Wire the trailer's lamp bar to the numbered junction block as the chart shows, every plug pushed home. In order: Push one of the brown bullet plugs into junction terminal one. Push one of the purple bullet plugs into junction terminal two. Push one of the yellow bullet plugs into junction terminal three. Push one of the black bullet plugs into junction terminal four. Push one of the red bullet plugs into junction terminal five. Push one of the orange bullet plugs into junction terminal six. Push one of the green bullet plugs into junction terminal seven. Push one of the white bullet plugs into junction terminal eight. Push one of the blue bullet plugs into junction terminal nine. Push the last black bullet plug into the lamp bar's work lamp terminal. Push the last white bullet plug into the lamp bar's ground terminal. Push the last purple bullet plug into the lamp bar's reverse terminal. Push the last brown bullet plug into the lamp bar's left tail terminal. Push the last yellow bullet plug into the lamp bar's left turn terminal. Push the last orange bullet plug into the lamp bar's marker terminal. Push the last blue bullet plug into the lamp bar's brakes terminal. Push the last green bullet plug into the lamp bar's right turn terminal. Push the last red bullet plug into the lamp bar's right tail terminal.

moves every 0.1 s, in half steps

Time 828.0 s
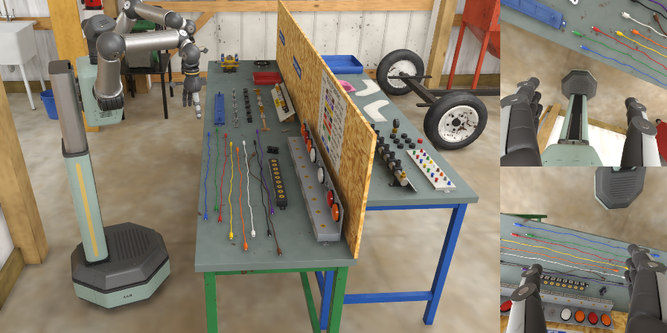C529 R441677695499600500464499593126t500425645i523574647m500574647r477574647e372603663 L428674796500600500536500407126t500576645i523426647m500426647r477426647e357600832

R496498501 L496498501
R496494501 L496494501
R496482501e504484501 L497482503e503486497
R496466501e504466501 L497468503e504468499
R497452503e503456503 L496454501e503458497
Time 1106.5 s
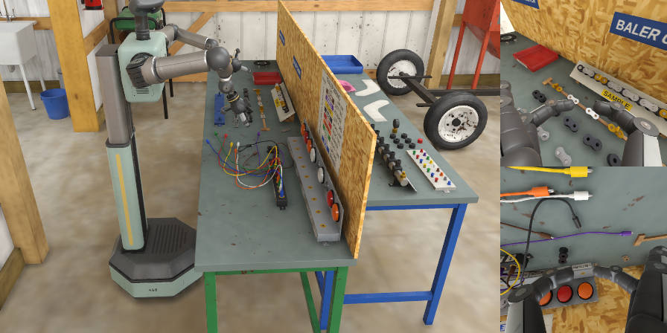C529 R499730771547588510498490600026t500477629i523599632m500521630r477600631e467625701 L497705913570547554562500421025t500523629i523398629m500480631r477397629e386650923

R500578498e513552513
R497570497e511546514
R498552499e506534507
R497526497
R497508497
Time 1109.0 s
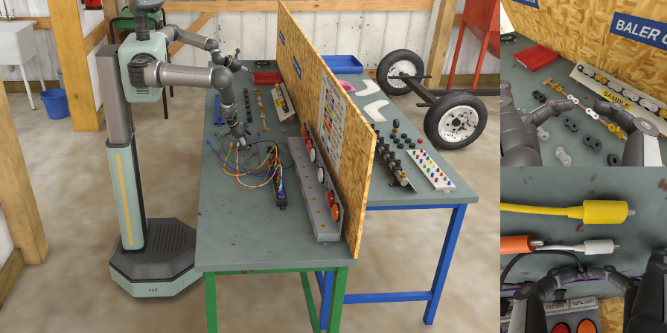C529 R498760771546588512493490599011t500483629i523601631m500512631r477599632e470648703 L497705913570547554562500421025t500523629i523398629m500480631r477397629e386650923

Rt500503498i500501499m500494496r500503497
R498498499t500512493i500499501m500480486r500501499
R498492499t500519486i500496503m500471474r500498502
R500484498i500493506m500471475r500495504
R500476498i500492506r500494504
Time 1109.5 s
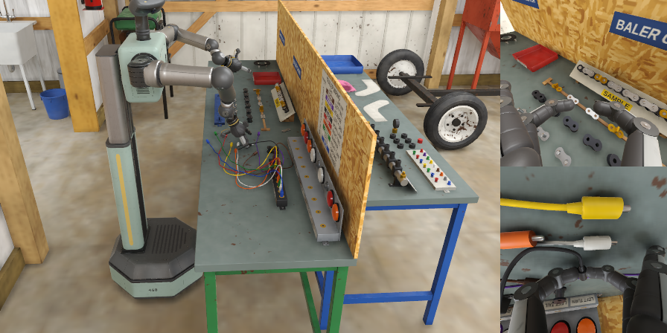C529 R498758771546588512493490599008t500485628i523594636m500510630r477595636e470647703 L498705913570547554562500421025t500523629i523398629m500480631r477397629e386650923

R498466499t500516489i500493505m500475481r500492505
R498460499t500512492i500493505m500480486r500493504
R498454499t500510493i500493504m500483489r500493504
R498450499t500512491i500496502m500480485r500493504
R498468499t500515489i500499500m500477482r500493504
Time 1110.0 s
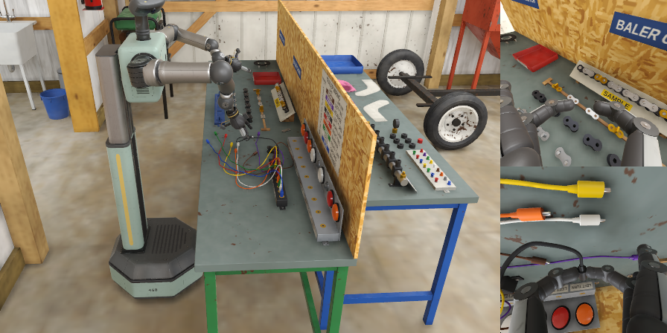C529 R498746771546588512493491599008t500485628i523585642m500510630r477584642e469640701 L497705913570547554562500421025t500523629i523398629m500480631r477397629e386650923

Rt500512492i500497502m500481486r500493504
Rt500509494i500495503m500485490
Ri500496502r500497501
R498494499i500500499
R498468499500498500500i500501499
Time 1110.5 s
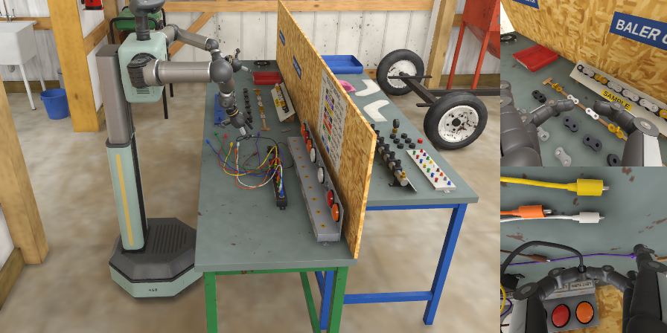C529 R497745771546588512493491599008t500485628i523582644m500510630r477578645e469639701 L498705913570547554562500421025t500523629i523398629m500480631r477397629e386650923

R501438494498494499500i500498500r500499500
R508414480493484496500i500496502e486438475
R510408463489476490500e475428456
R517410449490472484500t500510493m500483489r500501500
R519422440492470481500
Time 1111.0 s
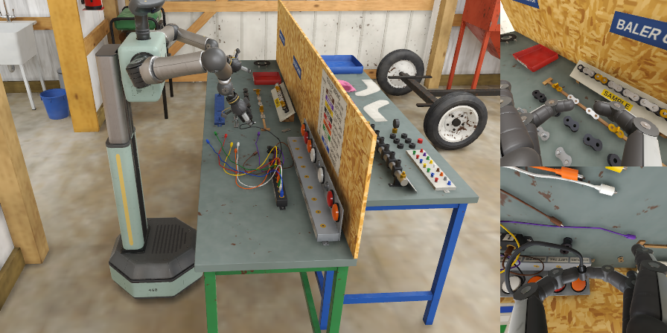C529 R501723763552584515473499596008t500485628i523578645m500510630r477578645e464624690 L497705914570547554562500421025t500523629i523398629m500480631r477397629e386650923

R523428433493472477500i500498500
R524438429494476473500t500509494i500499500m500485490r500499500
R529444423491480471500e435496400
R534452416490482474500e430512403
R538462409484484477500e428538404
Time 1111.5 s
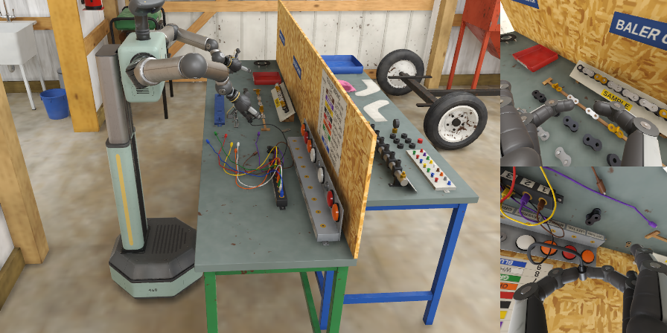C529 R510707742567571521456516588008t500485628i523577645m500510630r477577645e446621663 L497705913570547554562500421025t500523629i523398629m500480631r477397629e386650923

R541472404480488478500t500511492m500482487r500501500
R543480404475488479500t500510493m500483489
R542486408471488480500t500513491m500480486e449540450
R540494417467488483500t500515490m500477483e458536463
R537498421466488485500t500517487m500474479
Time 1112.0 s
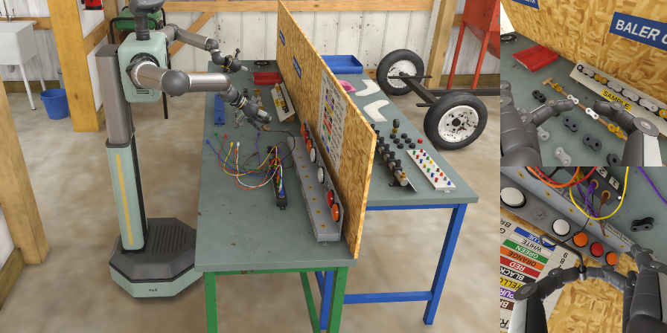C529 R522703717577562512452546575008t500485628i523577645m500510630r477578645e431632646 L497705913570547554562500421025t500523629i523398629m500480631r477397629e386650923

R535498430467488489500t500519486m500472476
R534498434465488490500t500521483m500469472
R529500442465488492500e492518492
R528500444463488492500t500524482m500466471
R530498446464488494500
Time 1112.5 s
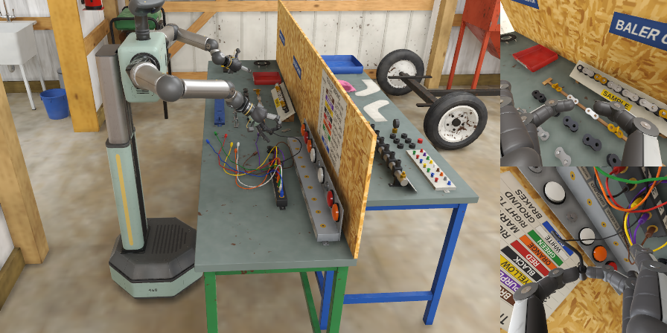C529 R532703700582558501449571549007t500485629i523577645m500510631r477578645e426636643 L497704913570547554562500421025t500523629i523398629m500480631r477397629e386650923

R531498449464490494500
R530498452464490496500m500466468
R528498452464490496500t500521483m500468471r500499500e504510501
R530498452462490497500m500468472e507512503
R530500454463490499500m500468471
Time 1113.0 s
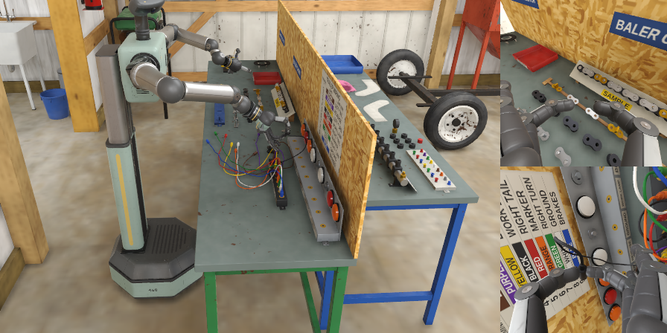C529 R541703687584553490449584517007t500486629i523577645m500510631r477577645e427638643 L497704913570547554562500421025t500523629i523398629m500480631r477397629e386650923

R531498456463490500500t500523481m500466468
R529498458463490500500r500501500
R532496460463490500500t500521483m500468471e516508508
R532498460464492502500t500523481m500466468
R530500460464492502500
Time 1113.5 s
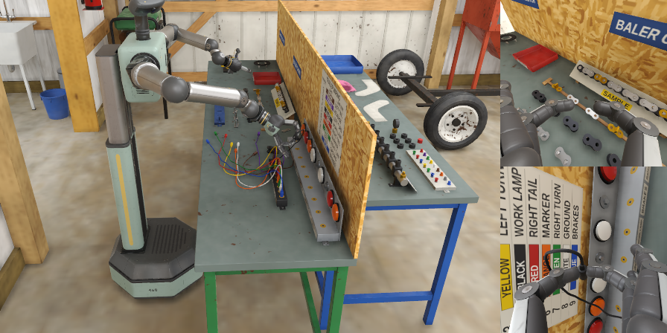C529 R550703675585549479447583483007t500486629i523577645m500510631r477578645e430638645 L497704913570547554562500421025t500523629i523398629m500480631r477397629e386650923

R532498462464492502500t500522482m500467470r500499500e522506513
R530502462462494505500t500519485i500499501m500470475r500498501e522512515
R531506464463494507500t500520484m500469473r500499500e530502522
R529510466465494508500t500522482m500467469e533496525
R526512469465494510500e534506523
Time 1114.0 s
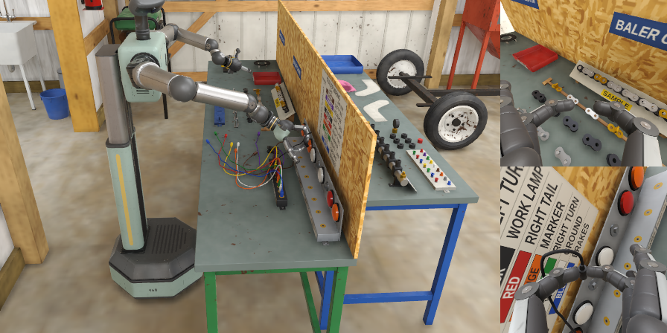C529 R559705665583545468445568452007t500486629i523576646m500510631r477576646e437639649 L498704913570547554562500421025t500523629i523398629m500480631r477397629e386650923

R522518472464494515500t500519485i500499500m500471475r500499500e528514524
R519522475464496515500t500516488m500475480
R516528480467496516500t500518486m500472477r500501500
R513532485467494518500r500501500
R508534490467492518500t500515489i500498501m500476482r500498501e529518528
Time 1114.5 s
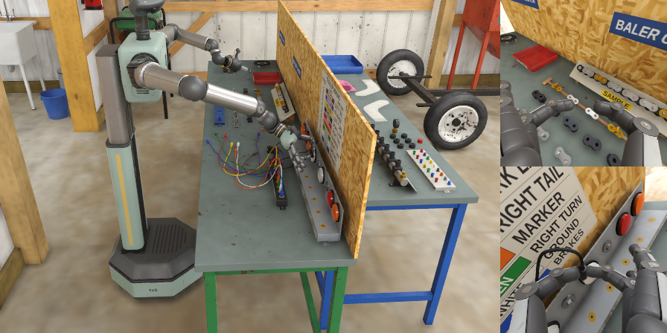C529 R564713659578546458440540431007t500486629i523575646m500510631r477577646e445641657 L498704913570547554562500421025t500523629i523398629m500480631r477397629e386650923

R504540493469492518500t500512492m500481487e527522529
R501546494470490519500t500513491i500501500m500479485r500499500e528526524
R501546496469488518500m500480486r500501500e520530524
R500556498469486518500i500502499r500502499e522534522
R498560500471486515500t500512492m500481487r500502499e517540521
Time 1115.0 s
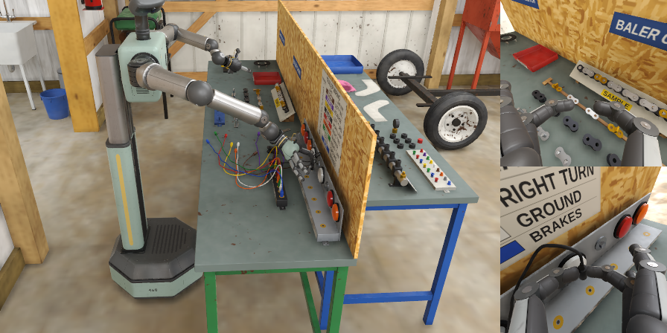C529 R565727658576546453444508417007t500485629i523576646m500510631r477576646e451648662 L497705913570547554562500421025t500523629i523398629m500480631r477397629e386650923

R498558499481490508500i500501499
R496554501492494502500
R498530499498498500500r500501500
hold
R498496500
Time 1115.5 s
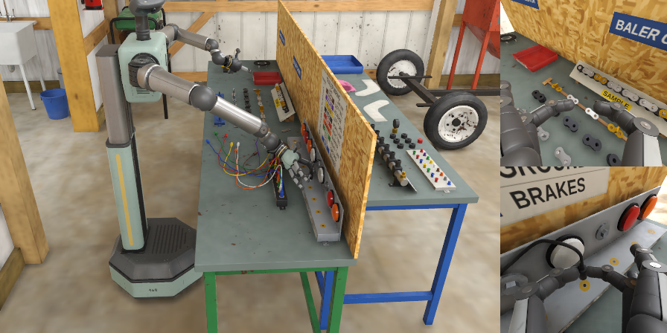C529 R565737658576545453447500415007t500485629i523577645m500510631r477578645e453654666 L498704913570547554562500421025t500523629i523398629m500480631r477397629e386650923

hold
hold
hold
R498518499498500500500
R498538499
R498538499
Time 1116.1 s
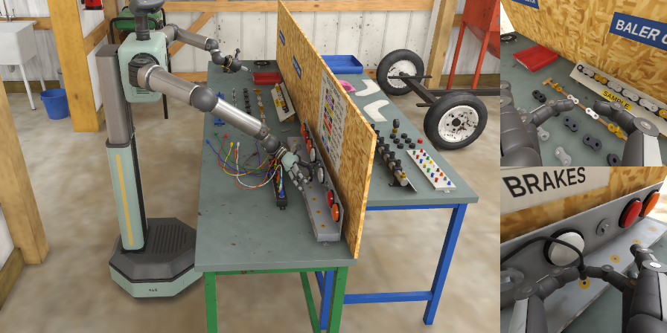C529 R565741658576545453447500415007t500485629i523577645m500510631r477578645e454657667 L497704913570547554562500421025t500523629i523398629m500480631r477397629e386650923

R498526500
R498518499
R498514499
R498508500500500502500
R496508501t500513491i500501500m500480485
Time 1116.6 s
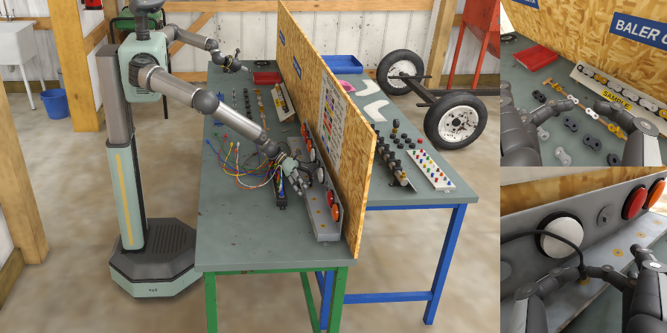C529 R565746658576545453447500415007t500485629i523577645m500510631r477578645e455660670 L497704913570547554562500421025t500523629i523398629m500480631r477397629e386650923

R496508501t500515490m500476482
R498510499t500517488m500473479
Rt500520486m500471475
Rt500521484m500468471
R496506501t500523481m500466467
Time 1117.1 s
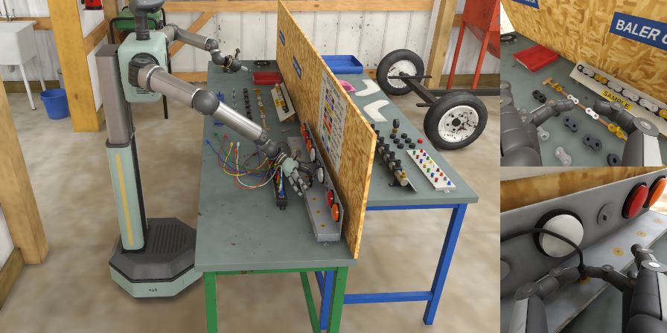C529 R565746658575545453447500415007t500485629i523578645m500510631r477578645e455661670 L497705913570547554562500421025t500523629i523398629m500480631r477397629e386650923

hold
hold
R496508501
hold
R496512501
hold
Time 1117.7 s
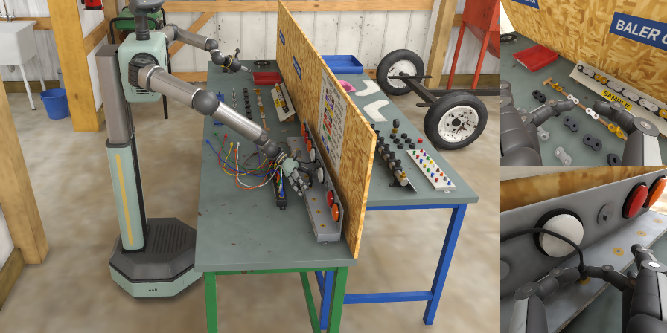C529 R565747658575545452447500415007t500486629i523578645m500511631r477578645e455661670 L497704913570547554562500421025t500523629i523398629m500480631r477397629e386650923

R496514501
R496516501
R494518501
hold
R494520501
